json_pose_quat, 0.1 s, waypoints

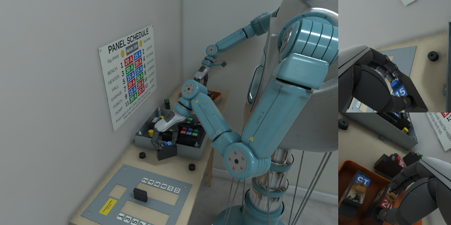R 409 -377 61, 0 0 -100, 50 87 0, 37, tips 14 21 124, 23 73 125, 6 73 125. L 398 191 100, 0 0 -100, -73 -69 0, 37, tips 15 -20 124, 24 -72 125, 7 -72 125. Base. Camera 137 806 631, 32 -80 -51, -94 -35 -3
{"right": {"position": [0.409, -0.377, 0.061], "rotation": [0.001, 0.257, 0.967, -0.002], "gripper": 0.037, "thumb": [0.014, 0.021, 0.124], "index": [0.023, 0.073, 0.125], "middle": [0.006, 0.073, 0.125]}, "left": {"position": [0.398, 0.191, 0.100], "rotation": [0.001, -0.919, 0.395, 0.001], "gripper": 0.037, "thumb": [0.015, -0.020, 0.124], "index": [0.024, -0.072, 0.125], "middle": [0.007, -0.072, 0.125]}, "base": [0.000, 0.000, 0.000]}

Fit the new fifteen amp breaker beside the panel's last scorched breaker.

{"right": {"position": [0.409, -0.377, 0.059], "rotation": [-0.002, 0.254, 0.967, -0.004], "gripper": 0.025}, "left": {"rotation": [0.001, -0.860, 0.510, 0.001], "gripper": 0.023, "thumb": [0.018, -0.056, 0.112], "index": [0.022, -0.053, 0.120], "middle": [0.006, -0.055, 0.119]}}
